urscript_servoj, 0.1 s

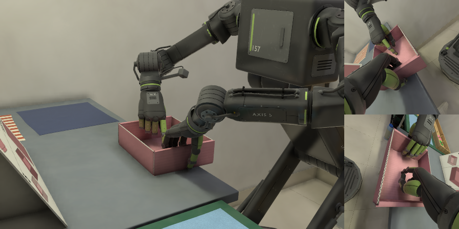R joints 45 38 -55 108 63 -74 -10, 423 -92 19, -6 -12 -99, 40 91 -13, 0, tips 33 78 95, 28 110 121, 5 41 64, -10 37 58, -22 37 55. L joints 62 41 -78 94 100 -56 -52, 439 81 16, 0 -7 -100, 5 100 -7, 22, tips 15 -30 123, 21 -66 124, 4 -67 124, -13 -66 121, -28 -67 110. Torso joints 372. Base. Camera 981 827 438, -53 -79 -31, -84 54 3
servoj([0.7771, 0.6558, -0.9580, 1.8913, 1.1059, -1.2916, -0.1829]) # right
rq_move(255) # right
set_thumb([0.033, 0.078, 0.095]) # right
set_index([0.028, 0.110, 0.121]) # right
set_middle([0.005, 0.041, 0.064]) # right
set_ring([-0.010, 0.037, 0.058]) # right
set_little([-0.022, 0.037, 0.055]) # right
servoj([1.0902, 0.7193, -1.3640, 1.6421, 1.7539, -0.9787, -0.9153]) # left
rq_move(198) # left
set_thumb([0.015, -0.030, 0.123]) # left
set_index([0.021, -0.066, 0.124]) # left
set_middle([0.004, -0.067, 0.124]) # left
set_ring([-0.013, -0.066, 0.121]) # left
set_little([-0.028, -0.067, 0.110]) # left
set_torso([0.372])
set_base([0.000, 0.000, 0.0000])

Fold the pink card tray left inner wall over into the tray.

servoj([0.7832, 0.6440, -0.9778, 1.8769, 1.0896, -1.3156, -0.1765]) # right
rq_move(254) # right
set_index([0.028, 0.106, 0.122]) # right
set_middle([0.005, 0.040, 0.065]) # right
set_ring([-0.010, 0.038, 0.058]) # right
set_little([-0.022, 0.038, 0.055]) # right
servoj([1.0875, 0.7172, -1.3626, 1.6382, 1.7571, -0.9772, -0.9182]) # left
rq_move(255) # left
set_thumb([0.020, -0.066, 0.106]) # left
set_index([0.021, -0.046, 0.117]) # left
set_middle([0.004, -0.056, 0.121]) # left
set_ring([-0.012, -0.061, 0.120]) # left
set_little([-0.028, -0.064, 0.110]) # left
set_base([0.000, 0.000, 0.0001])
